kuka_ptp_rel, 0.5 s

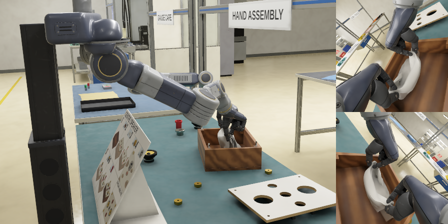R joints 2 62 -78 61 35 -57 43, 592 81 929, 0 0 -100, 93 37 0, 4, tips 14 22 124, 19 36 120, 7 45 63, -10 43 56, -22 42 51. L joints 39 59 -71 60 77 -58 -39, 618 196 930, 0 0 -100, -67 74 0, 4, tips 15 -24 124, 18 -41 122, 6 -45 63, -11 -43 56, -22 -42 51. Torso joints 671. Base. Camera -27 -1315 1412, 24 94 -24, 97 -25 -4

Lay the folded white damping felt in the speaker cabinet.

R: PTP_REL {A1 0.16, A2 -5.00, A3 -3.59, A4 2.20, A5 -6.15, A6 1.83, A7 6.21}
R: GRIP(0.4)
L: PTP_REL {A1 5.71, A2 -6.63, A3 -2.77, A4 4.23, A5 -3.50, A6 2.39, A7 -1.96}
L: GRIP(0.0)
